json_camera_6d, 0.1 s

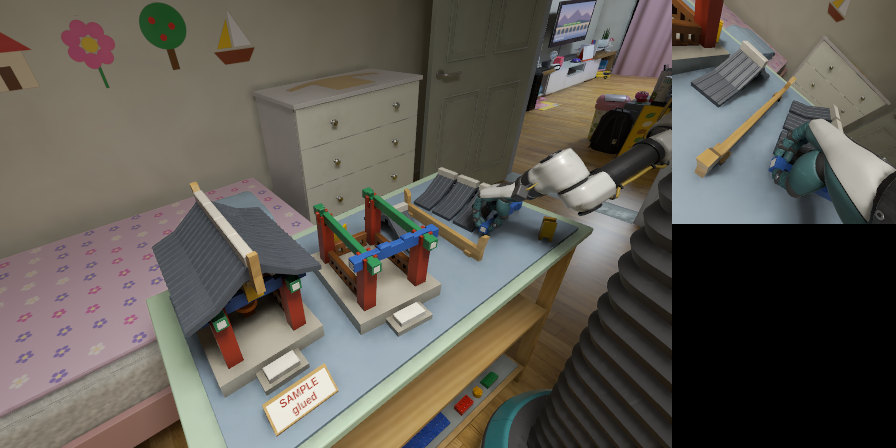R 387 0 848, 2 79 61, -58 -49 65, 15, tips 15 32 124, 24 61 125, 6 62 125, -10 40 59, -21 40 54. Base. Camera 545, -7 -83 -55
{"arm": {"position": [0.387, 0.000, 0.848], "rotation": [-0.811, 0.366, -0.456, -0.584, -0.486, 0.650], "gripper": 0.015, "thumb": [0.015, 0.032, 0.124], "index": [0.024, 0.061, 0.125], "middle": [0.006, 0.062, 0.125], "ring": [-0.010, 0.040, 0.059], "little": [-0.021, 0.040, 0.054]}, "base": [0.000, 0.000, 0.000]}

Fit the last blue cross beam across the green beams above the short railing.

{"arm": {"position": [0.387, -0.008, 0.842], "rotation": [-0.811, 0.367, -0.455, -0.584, -0.487, 0.650], "gripper": 0.000, "thumb": [0.017, 0.048, 0.119], "index": [0.022, 0.053, 0.122], "middle": [0.005, 0.054, 0.122], "ring": [-0.010, 0.041, 0.057], "little": [-0.021, 0.041, 0.052]}, "base": [0.000, 0.000, 0.000]}
